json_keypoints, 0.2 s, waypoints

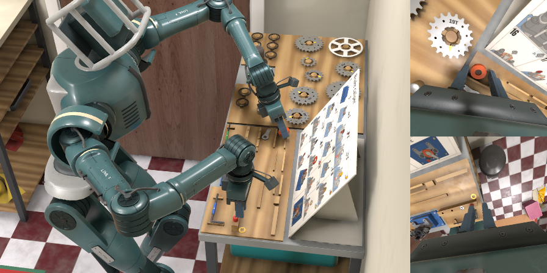R 454 -247 111, 0 0 -100, -8 -100 0, 17. L 527 170 27, 33 -2 -94, 31 -94 13, 45. Base. Camera 630 -1411 1428, -16 73 -67, 98 17 -5
{"right": {"points": [454.0, -247.3, 230.8, 455.4, -228.7, 110.8, 452.6, -265.8, 110.8]}, "left": {"points": [487.6, 172.6, 140.0, 537.0, 139.6, 30.8, 516.7, 200.7, 22.5]}, "base": [0.0, 0.0, 0.000]}

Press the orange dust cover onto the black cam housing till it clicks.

{"left": {"points": [487.4, 172.6, 140.3, 533.7, 149.0, 29.8, 519.7, 191.3, 24.0]}}
